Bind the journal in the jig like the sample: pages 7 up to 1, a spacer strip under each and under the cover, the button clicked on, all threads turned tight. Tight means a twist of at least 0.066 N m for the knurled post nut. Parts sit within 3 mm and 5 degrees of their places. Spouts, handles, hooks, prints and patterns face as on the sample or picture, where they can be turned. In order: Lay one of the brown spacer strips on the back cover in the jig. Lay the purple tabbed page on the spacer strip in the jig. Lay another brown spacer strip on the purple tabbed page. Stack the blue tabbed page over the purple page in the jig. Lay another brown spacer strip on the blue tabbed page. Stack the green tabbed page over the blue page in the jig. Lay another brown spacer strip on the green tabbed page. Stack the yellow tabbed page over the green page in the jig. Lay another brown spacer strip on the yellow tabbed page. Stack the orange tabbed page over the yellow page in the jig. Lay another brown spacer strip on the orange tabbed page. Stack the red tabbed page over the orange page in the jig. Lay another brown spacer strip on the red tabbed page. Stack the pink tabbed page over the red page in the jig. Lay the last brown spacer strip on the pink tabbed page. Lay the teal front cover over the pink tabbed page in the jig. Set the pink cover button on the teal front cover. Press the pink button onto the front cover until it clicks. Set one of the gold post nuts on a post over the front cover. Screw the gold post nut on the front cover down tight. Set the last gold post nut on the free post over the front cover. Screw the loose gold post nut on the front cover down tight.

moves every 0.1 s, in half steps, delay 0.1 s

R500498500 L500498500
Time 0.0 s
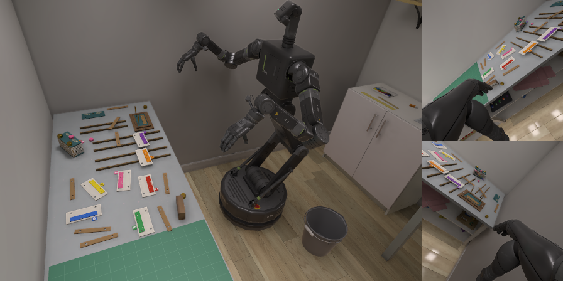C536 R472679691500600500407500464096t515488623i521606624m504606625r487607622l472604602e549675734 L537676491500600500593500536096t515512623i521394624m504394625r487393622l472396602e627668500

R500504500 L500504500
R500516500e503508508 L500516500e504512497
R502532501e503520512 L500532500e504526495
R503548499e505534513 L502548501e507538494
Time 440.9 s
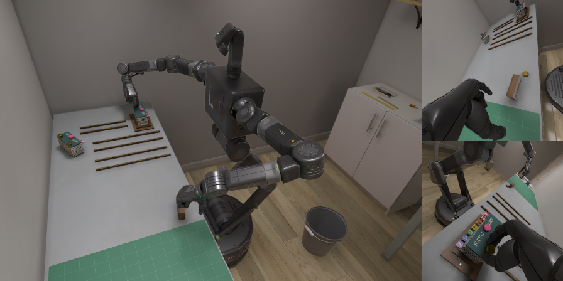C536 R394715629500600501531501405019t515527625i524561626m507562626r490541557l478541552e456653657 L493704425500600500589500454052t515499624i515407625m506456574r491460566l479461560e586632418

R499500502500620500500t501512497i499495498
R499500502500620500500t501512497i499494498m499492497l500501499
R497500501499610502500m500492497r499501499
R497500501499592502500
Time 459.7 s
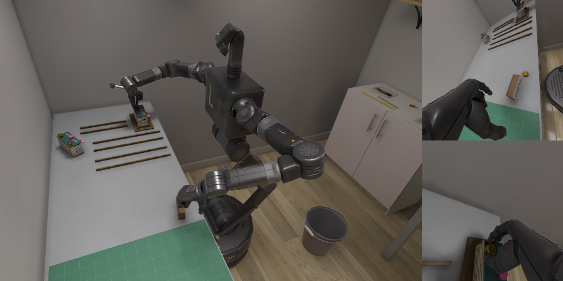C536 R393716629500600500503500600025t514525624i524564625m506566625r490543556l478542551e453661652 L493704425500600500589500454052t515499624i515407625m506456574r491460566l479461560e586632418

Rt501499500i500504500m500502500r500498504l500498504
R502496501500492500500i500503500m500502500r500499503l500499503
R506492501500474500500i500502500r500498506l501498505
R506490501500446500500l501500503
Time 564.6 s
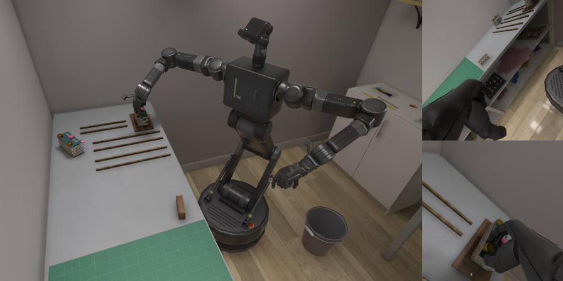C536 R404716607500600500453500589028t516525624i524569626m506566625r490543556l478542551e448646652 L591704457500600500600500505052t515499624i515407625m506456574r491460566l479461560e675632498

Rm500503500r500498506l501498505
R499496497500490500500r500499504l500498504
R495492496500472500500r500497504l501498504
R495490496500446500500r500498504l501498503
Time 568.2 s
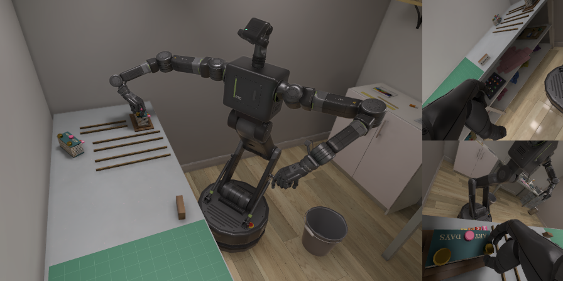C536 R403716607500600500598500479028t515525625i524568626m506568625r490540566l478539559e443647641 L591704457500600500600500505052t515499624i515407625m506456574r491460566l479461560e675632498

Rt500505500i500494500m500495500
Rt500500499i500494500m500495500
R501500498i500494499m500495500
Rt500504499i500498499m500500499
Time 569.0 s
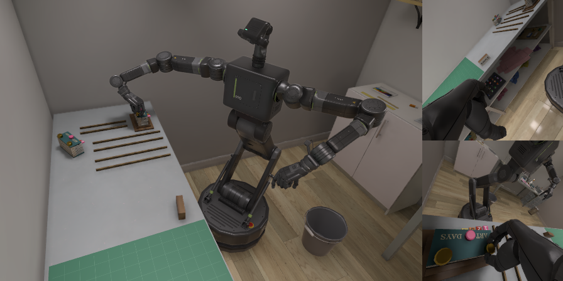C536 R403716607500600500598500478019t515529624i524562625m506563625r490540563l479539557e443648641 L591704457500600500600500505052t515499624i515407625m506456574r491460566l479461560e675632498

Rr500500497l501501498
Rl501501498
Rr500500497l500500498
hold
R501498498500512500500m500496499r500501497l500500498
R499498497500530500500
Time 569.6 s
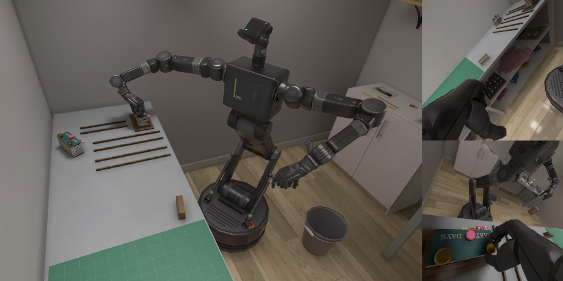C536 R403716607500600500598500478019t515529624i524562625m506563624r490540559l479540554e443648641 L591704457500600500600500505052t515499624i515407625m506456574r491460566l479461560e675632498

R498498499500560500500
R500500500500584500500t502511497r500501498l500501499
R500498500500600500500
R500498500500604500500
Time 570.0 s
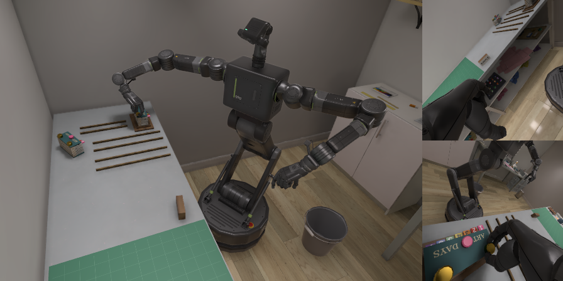C536 R403716607500600500578500437019t515529624i524562625m506563625r490541557l479541552e448645652 L591704457500600500600500505052t515499624i515407625m506456574r491460566l479461560e675632498

R500498500500606500500i498493498m500495498r499501499l500501499
R500498500500604500500
R501498498500582500500
R501498498500554500500
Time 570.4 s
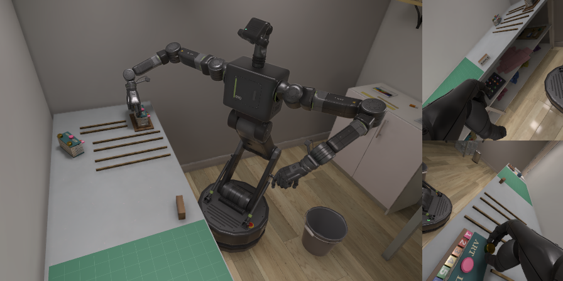C536 R403716607500600501518501402019t515529624i524563626m506563625r490542556l478542551e457638665 L591704458500600500600500505052t515499624i515407625m506456574r491460566l479461560e675632498

R499498497500528500500
hold
hold
R501498498499500502500
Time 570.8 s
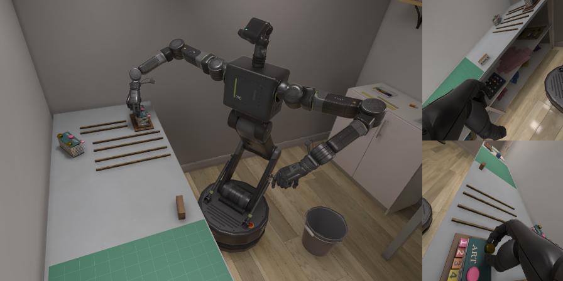C536 R403716607501600500501500400019t515529624i524562625m506563625r490542556l478542551e459637667 L591704458500600500600500505052t515499624i515407625m506456574r491460566l479461560e675632498

hold
hold
hold
R498500499500516500500e510502511
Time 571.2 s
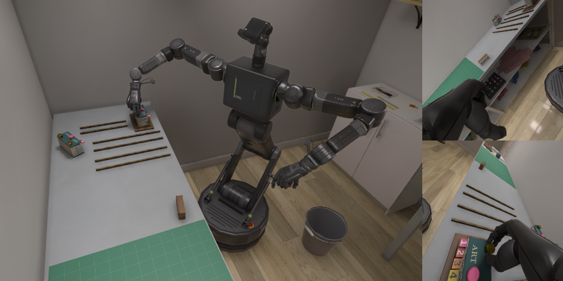C536 R403716607500600500500500400019t515529624i524562625m506563625r490542556l478542551e460636667 L591704458500600500600500505052t515499624i515407625m506456574r491460566l479461560e675632498

R498500499501532498500
R500498500501556498500
R500502500503572499500
R500500500502570501500
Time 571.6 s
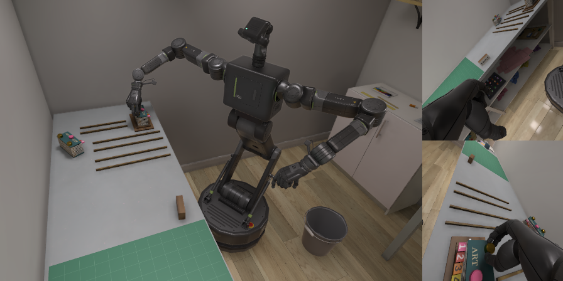C536 R403716607501600500473501404019t515529624i524563626m506563625r490542556l478542551e464633671 L591704458500600500600500505052t515499624i515407625m506456574r491460566l479461560e675632498

R500500500499554502500
R500500500500542500500
R500500500500538500500
R500500500502536501500
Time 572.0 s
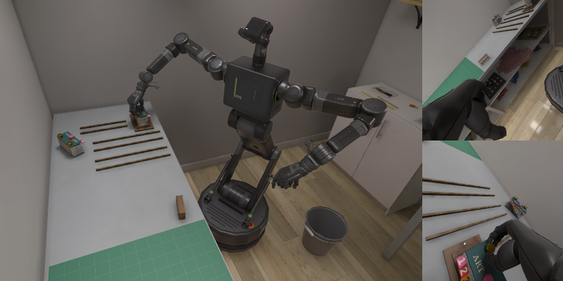C536 R403716607500600500440500420019t515529624i524563626m506563625r490542556l478542551e465626671 L591704458500600500600500505052t515499624i515407625m506456574r491460566l479461560e675632498

R500500500502536501500
R501500498501536498500
R501500498501538498500
R500500500500542500500
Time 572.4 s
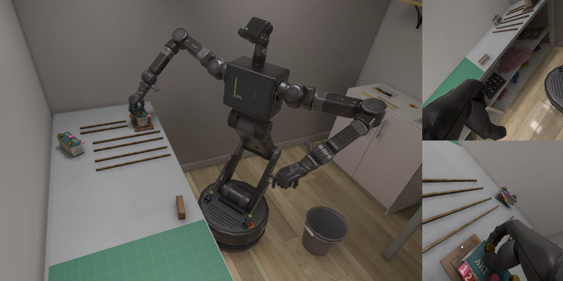C536 R403716607500600500422501438019t515530624i524563626m506563625r490542556l478542551e464622669 L591704457500600500600500505052t515499624i515407625m506456574r491460566l479461560e675632498

R498500499500542500500
R498500499500542500500
R498500499500542500500
R498500499502540501500
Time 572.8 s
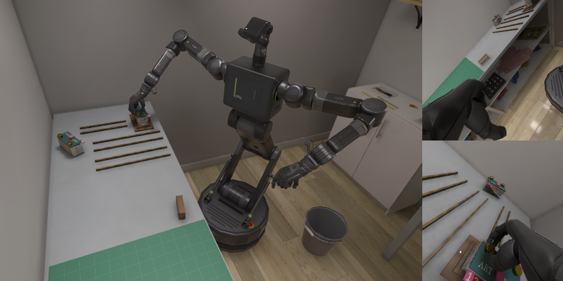C536 R403716607500600500407500462019t515529624i524563626m506563625r490542556l478542551e464626670 L591704458500600500600500505052t515499624i515407625m506456574r491460566l479461560e675632498

R498500499502528501500
hold
R500500500500504500500
hold
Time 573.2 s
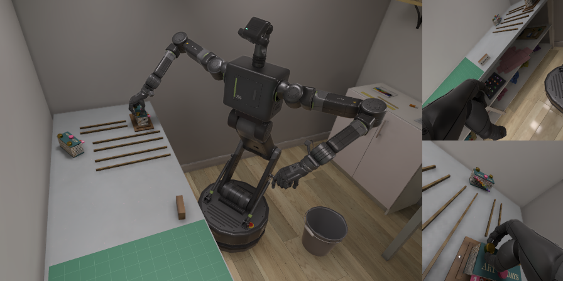C536 R403716607500600500402500478019t515529624i524563626m506563625r490542556l478542551e463627670 L591704457500600500600500505052t515499624i515407625m506456574r491460566l479461560e675632498

hold
R498500499501516498500
R498500499501538498500
R501500498500566500500
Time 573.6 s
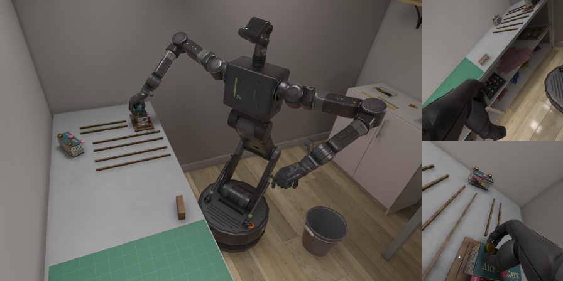C536 R403716607500600500401500486019t516529624i524563626m506563625r490542556l478542551e462629669 L591704458500600500600500505052t515499624i515407625m506456574r491460566l479461560e675632498

R501500498502586501500
R499500497502578501500
R499500497502556501500
R500498500500528500500
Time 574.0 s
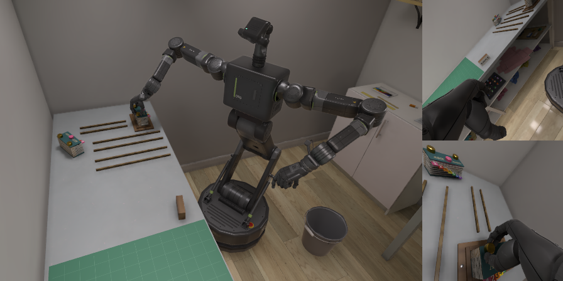C536 R403716607500600500407500536019t515529624i524563626m506563625r490542556l478542551e456636663 L591704457500600500600500505052t515499624i515407625m506456574r491460566l479461560e675632498

R500498500
R500500500501502498500
hold
hold
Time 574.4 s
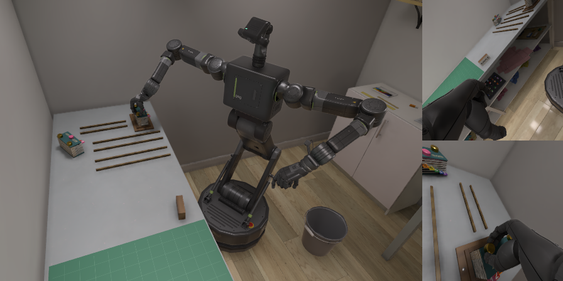C536 R403716607500600500410500544018t516529624i524563626m506563625r490542556l478542551e455637662 L591704457500600500600500505052t515499624i515407625m506456574r491460566l479461560e675632498

R501498498500516500500
R500498500500538500500
R498500499500568500500
R499500497502586501500
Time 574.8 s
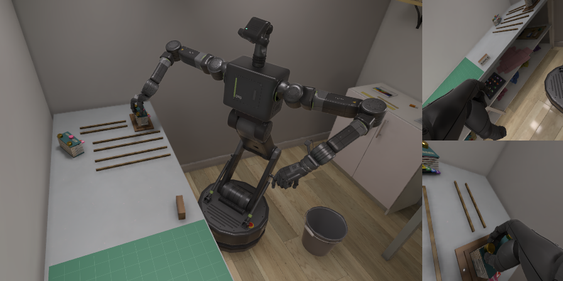C536 R403716607500600500419501559019t516529624i524562626m506563625r490542556l478542551e452640658 L591704458500600500600500505052t515499624i515407625m506456574r491460566l479461560e675632498

R499500497502578501500
R499500497503554499500
R500498500501530498500
hold
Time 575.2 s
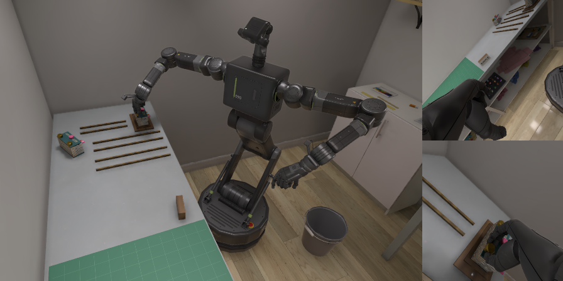C536 R403716607500600500456500590018t516529624i524562626m506563625r490542556l478542551e447646651 L591704457500600500600500505052t515499624i515407625m506456574r491460566l479461560e675632498

hold
hold
hold
Rt500506499i500497499m500498499
Rt500501500i500499500m500499500
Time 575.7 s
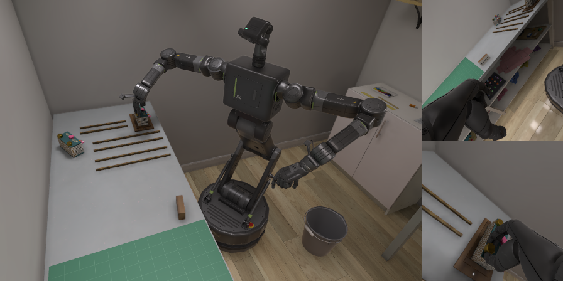C536 R403716607501600500458500591019t516529624i524562626m506563625r490542556l478542551e447646651 L591704457500600500600500505052t515499624i515407625m506456574r491460566l479461560e675632498

Rt500499500i500501500m500501500
Rt500499500i500502500m500502500
Rt500498500i500502500m500503500
Rt500498500i500503500m500503500
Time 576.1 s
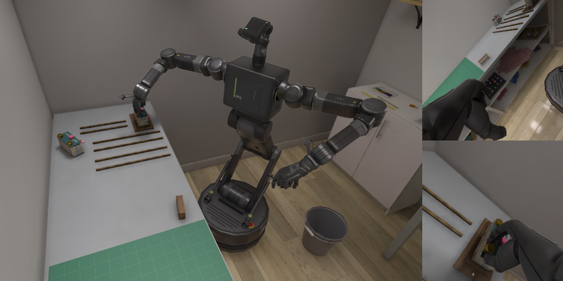C536 R403716607501600500458500591023t516527625i524565626m507565625r490542556l478542551e447646651 L591704457500600500600500505052t515499624i515407625m506456574r491460566l479461560e675632498

Rt500497500i500503500m500503500
R499500497t500498500i500504500r500498502l500499501
Rm500502500r500498506l501498505
Rl500499504
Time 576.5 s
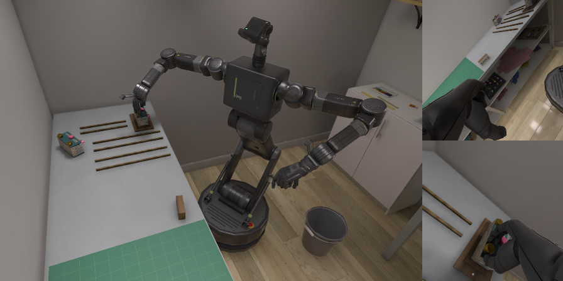C536 R403716607501600500458500591029t516524625i524569626m507568625r490541558l478540553e447646651 L591704457500600500600500505052t515499624i515407625m506456574r491460566l479461560e675632498

R500496500500490500500l500499502
R501492498500472500500t499500500r500500502l501498503
R500490500500444500500r500500502
R500494500500414500500
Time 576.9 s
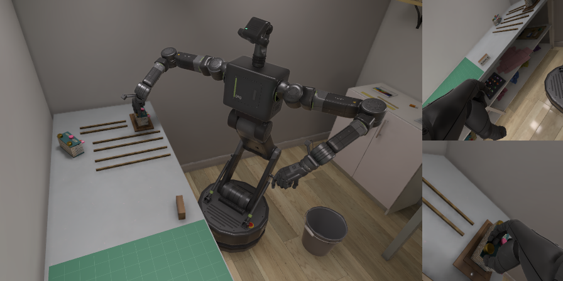C536 R403715607501600500441500581030t515524625i524569626m507569625r490540563l479538557e449644654 L591704457500600500600500505052t515499624i515407625m506456574r491460566l479461560e675632498

R500498500500394500500r500500502l500500502e546448566
R501498498498384499500r500500502
R501498498497380501500r500500502l500501501
R500498500498380499500l500501501
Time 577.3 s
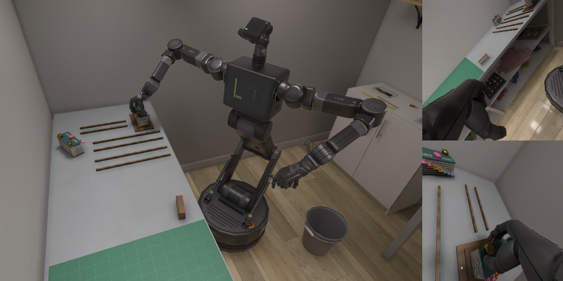C536 R403715607501600501401500516030t515524625i524569626m507569625r490540565l478538559e459633666 L591704458500600500600500505052t515499624i515407625m506456574r491460566l479461560e675632498

R500500500498394499500
R498498499497420501500
R498500499497440501500
R499500497498446499500l501500500
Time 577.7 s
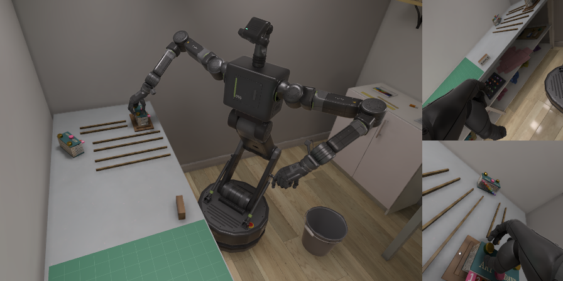C536 R404715607500600501410501456030t515524625i524569626m507569625r490540566l478539560e465624670 L591704458500600500600500505052t515499624i515407625m506456574r491460566l479461560e675632498

R499498497498448499500
R498498499500454500500e493478486
R496498500501460503500
R498498499499464502500
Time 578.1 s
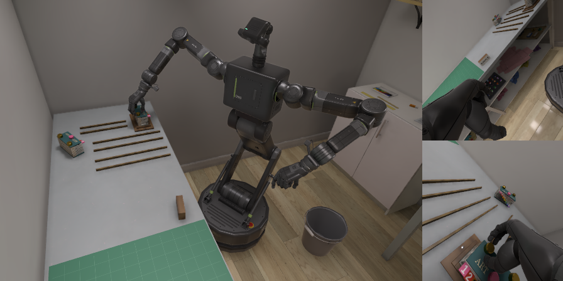C536 R403715607500600501428501430030t515524625i524569626m507569625r490540566l479539560e464620668 L591704457500600500600500505052t515499624i515407625m506456574r491460566l479461560e675632498

R499498497500464500500
R500498496501464498500
R502500496501464498500
R501500498500458500500
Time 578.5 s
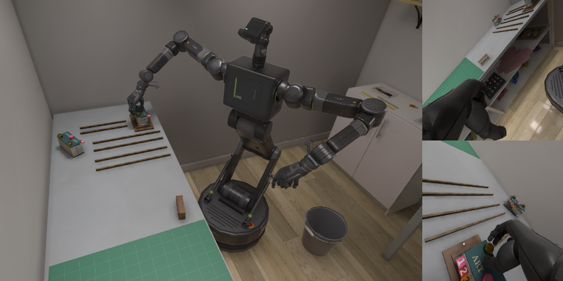C536 R403715607500600501447501415030t515524625i524569626m507569625r490540566l479539560e465627671 L591704458500600500600500505052t515499624i515407625m506456574r491460566l479461560e675632498

R499500497500438500500
R500498496498420499500
R499498497498406499500
R499500497500394500500
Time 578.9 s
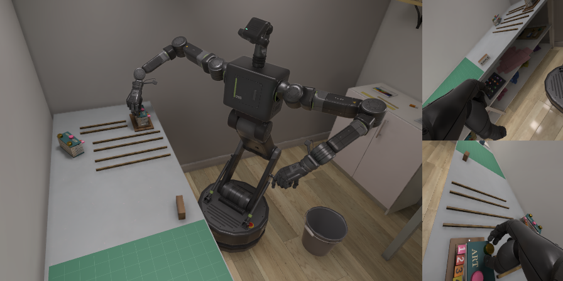C536 R403715607501600500495500400030t515524625i524569626m507569625r490540566l479539560e460636668 L591704458500600500600500505052t515499624i515407625m506456574r491460566l479461560e675632498

R499500497500382500500
R499500497500380500500
R501498498500382500500
R501500498502382501500
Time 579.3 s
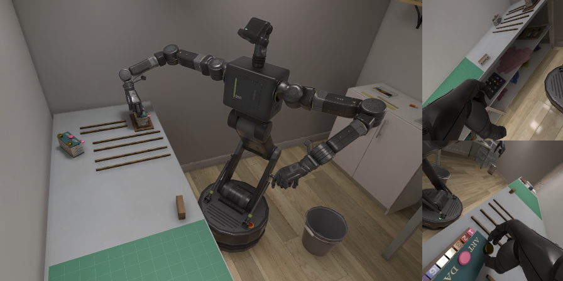C536 R403715607500600499570499429030t515524625i524569626m507569625r490540566l479539560e448644653 L591704458500600500600500505052t515499624i515407625m506456574r491460566l479461560e675632498

R500500500502398501500
R500500500503422499500
R501502503503454499500
R500506500502480501500
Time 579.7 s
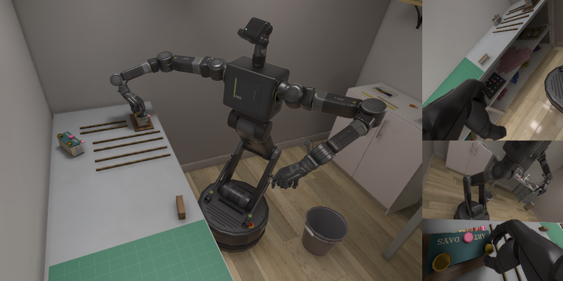C536 R403715607501600500597499477030t515524625i524569626m507569625r490540566l479539560e443648641 L591704457500600500600500505052t515499624i515407625m506456574r491460566l479461560e675632498

R500506500t500506500i500494500m500496501
hold
Rt500506500i500493500m500495500
Rt501500500i500493500m500494500
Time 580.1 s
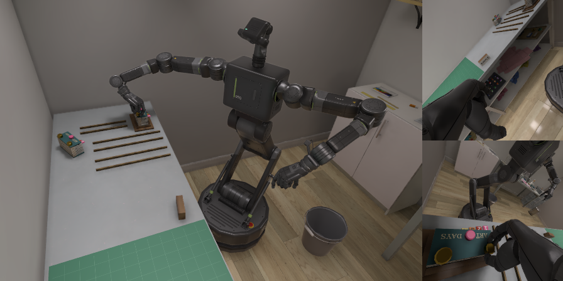C536 R403716607500600500598500479021t515528625i524564626m507565626r490540566l479539560e443649641 L591704457500600500600500505052t515499624i515407625m506456574r491460566l479461560e675632498

Ri500498499m500494499
Rt501505499i499497499m500499499
Rt501512497i499497498m500499498r500500498l500500499
Rt501515496i499495498m499498498r500500497l500500497
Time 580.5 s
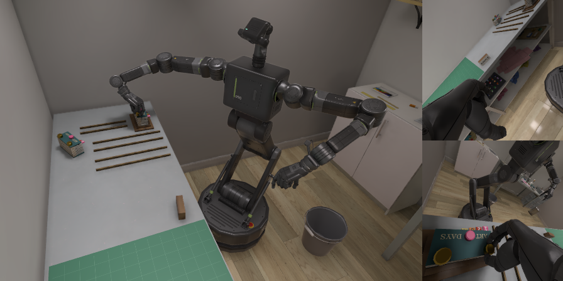C536 R403716607500600500598500479020t515528625i524562626m507563625r490540566l479539559e443649641 L591704457500600500600500505052t515499624i515407625m506456574r491460566l479461560e675632498

Rt501513497m499496499l501500497
Rt501511497i499494498m500495498r500500497
Rr500500497l501501498
Rt501511497l500500498
Rt501512497r500500497l500500498
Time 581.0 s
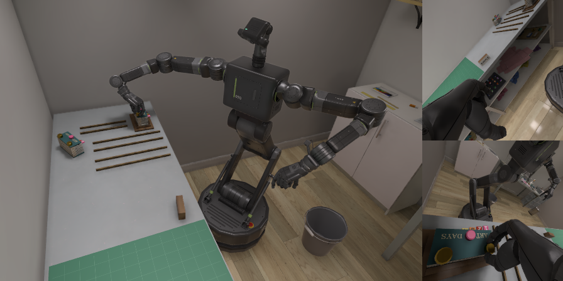C536 R403716607500600500598500479019t515529624i524562625m507563625r490540561l479539555e443649641 L591704457500600500600500505052t515499624i515407625m506456574r491460566l479461560e675632498

R501498498500502500500i499494499l500500498
R501498498500516500500r500501497l500501498
R501498498500534500500i498493498l500501498
R501500498500564500500
R501500498500588500500r500501498l500501499
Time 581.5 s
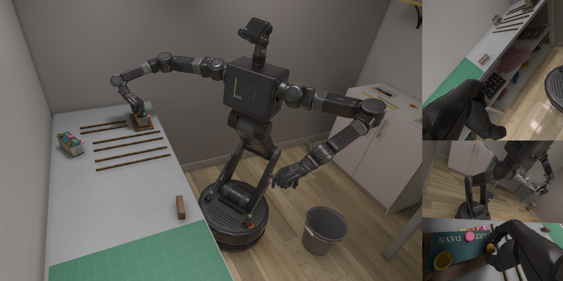C536 R403716607500600500593500463019t515529624i524562626m507563625r490541558l478540552e445648645 L591704457500600500600500505052t515499624i515407625m506456574r491460566l479461560e675632498

R500498500500600500500
R500498500500600500500
R501498498500580500500r500502499l500501499
R501498498500554500500
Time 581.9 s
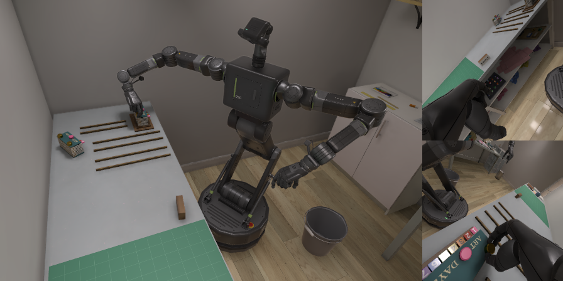C536 R403716607500600501550500413019t514529624i524562625m507564625r490542556l478541551e452641658 L591704458500600500600500505052t515499624i515407625m506456574r491460566l479461560e675632498

R499500497500528500500
hold
hold
hold
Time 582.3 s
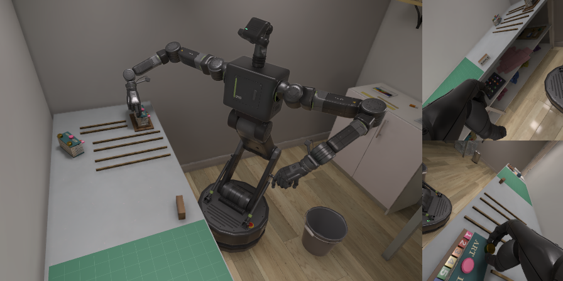C536 R403716607501600500534500406019t514529624i524562625m507563625r490543556l478542551e454640661 L591704458500600500600500505052t515499624i515407625m506456574r491460566l479461560e675632498

hold
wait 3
R499500497500516500500
R499500497500536500500
R501500498500566500500
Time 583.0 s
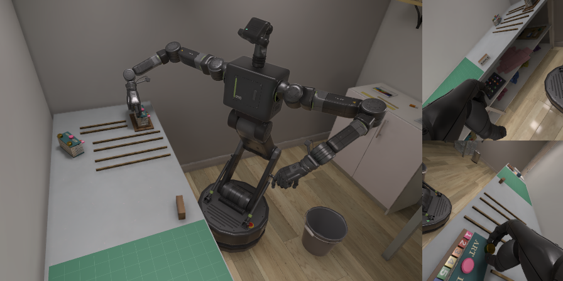C536 R403716607500600500527500404019t514529624i524562625m507563625r490543556l478542551e455638663 L591704458500600500600500505052t515499624i515407625m506456574r491460566l479461560e675632498

R500500500500586500500
R500500500500590500500
R498502499502588501500
R498502499502576501500
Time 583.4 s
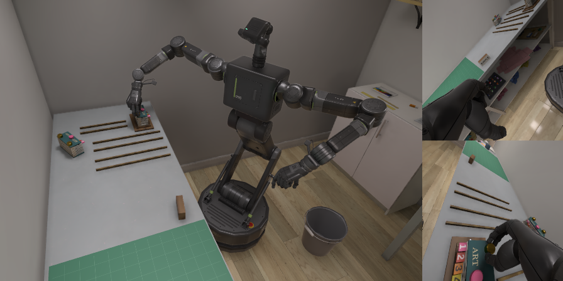C536 R403716607501600500471500404019t514529624i524562625m507564625r490543556l478542551e463629669 L591704458500600500600500505052t515499624i515407625m506456574r491460566l479461560e675632498

R498500499500560500500
R499500497500538500500
R499500497500518500500
hold
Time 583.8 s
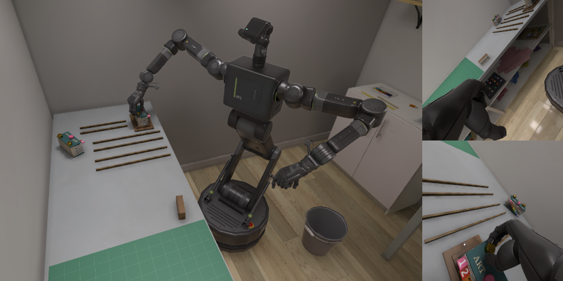C536 R403716606500600500439501421019t514529624i524562625m507564625r490543556l478542551e463621667 L591704457500600500600500505052t515499624i515407625m506456574r491460566l479461560e675632498

hold
Rt503513497
R499500497500502500500
R498500499500510500500
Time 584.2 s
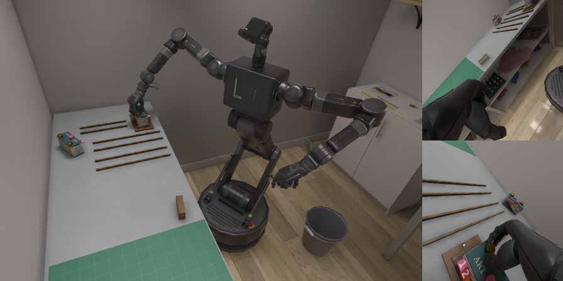C536 R403716606500600500438500422019t514529624i524562625m507564625r490543556l478542551e463621667 L591704458500600500600500505052t515499624i515407625m506456574r491460566l479461560e675632498

R497500501500522500500
R498502499500526500500e483452461
R504502497501522498500e494480484
R502500496501520498500e509516518
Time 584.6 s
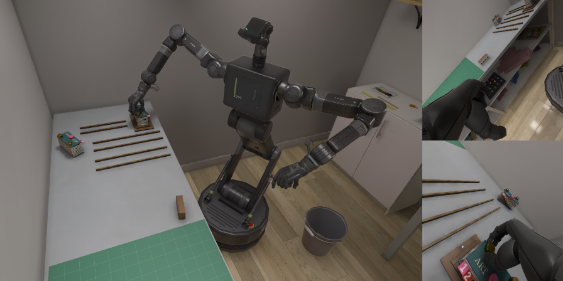C536 R403716607500600500427501432018t515530624i524562625m507564625r490543556l478542551e461614662 L591704457500600500600500505052t515499624i515407625m506456574r491460566l479461560e675632498

R499502497500520500500
R496500498499522502500
R496500498500520500500
R496500498500520500500
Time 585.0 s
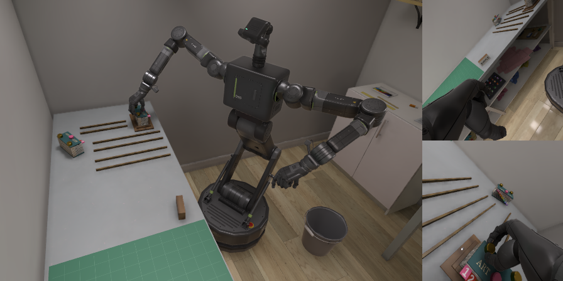C536 R404716606500600500418500442018t515530625i524562625m507564625r490543556l478542551e463619666 L591704458500600500600500505052t515499624i515407625m506456574r491460566l479461560e675632498

R497502496500520500500
R499500497502518501500
R498500499500518500500
R498500499500518500500
